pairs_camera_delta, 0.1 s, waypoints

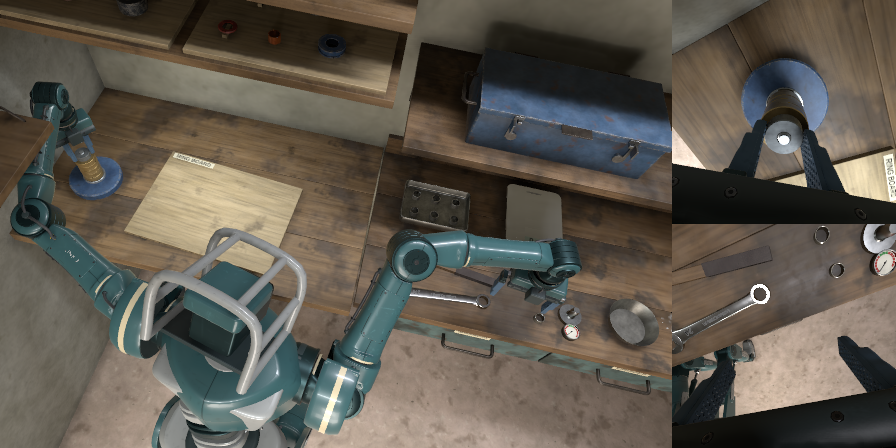R 427 174 1130, -8 51 86, 94 33 -11, 110. L -689 -194 1317, -9 51 85, 76 -52 40, 38. Base. Camera 2096, 8 -51 -86

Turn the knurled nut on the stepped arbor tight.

R: position x=+0 y=+1 z=+1 | L: position x=+0 y=+0 z=-1 rotation rx=-0.2 ry=+0.6 rz=+1.6 grip=-37 | base forward=-1 left=+0 turn_left=+0.0
